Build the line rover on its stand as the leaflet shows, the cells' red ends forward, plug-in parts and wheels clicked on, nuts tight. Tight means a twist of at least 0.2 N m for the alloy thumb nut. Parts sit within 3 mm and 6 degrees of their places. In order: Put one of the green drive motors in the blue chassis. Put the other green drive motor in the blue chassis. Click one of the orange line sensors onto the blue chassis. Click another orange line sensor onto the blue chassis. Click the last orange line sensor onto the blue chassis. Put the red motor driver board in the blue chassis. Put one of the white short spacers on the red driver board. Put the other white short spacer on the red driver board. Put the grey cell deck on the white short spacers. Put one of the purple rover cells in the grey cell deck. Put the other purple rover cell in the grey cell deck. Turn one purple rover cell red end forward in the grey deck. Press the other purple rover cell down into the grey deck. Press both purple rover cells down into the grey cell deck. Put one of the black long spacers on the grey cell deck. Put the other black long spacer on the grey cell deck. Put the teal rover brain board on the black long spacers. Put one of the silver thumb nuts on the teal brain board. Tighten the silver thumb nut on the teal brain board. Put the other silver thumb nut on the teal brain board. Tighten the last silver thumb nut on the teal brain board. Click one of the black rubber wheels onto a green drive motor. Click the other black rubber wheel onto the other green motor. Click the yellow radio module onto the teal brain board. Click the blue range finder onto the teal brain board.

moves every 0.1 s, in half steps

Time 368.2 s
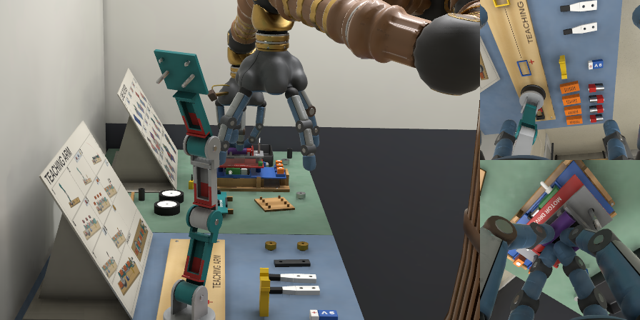C516 R507635775500600499499501600004t500478677i513500681m500503675r486500680e528520684 L517593604500600500580500560196t500610679i610500679m500390679r390500679e576537519

R503468504
R504466501t500502500i487500494m500499500r512500494
R504470499t500502499i486501492m501498499r513500493
R502482502t500500503i493501498m501504505r508501499
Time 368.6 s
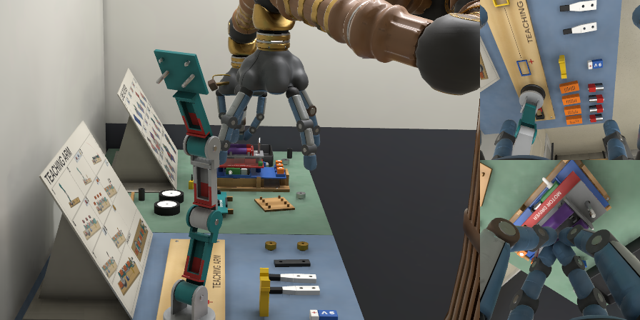C516 R507628775500600500499500600000t500482676i513499681m499502675r486499680e530517683 L518593603500600500580500560196t500610679i610500679m500390679r390500679e577537519

Rt500500503
Rt500501502m501504504
Rt500505500r509500496
Rt500506500
